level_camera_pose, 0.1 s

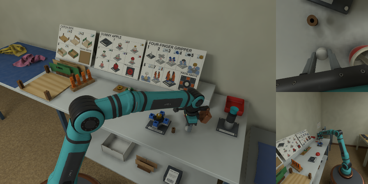R 271 858 759, 0 100 0, -3 0 100, 32. Base. Camera 891, -2 61 79, 100 3 0
R568715440500600500497500600032 B500500500

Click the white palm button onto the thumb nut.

R568714440501600500497500600000
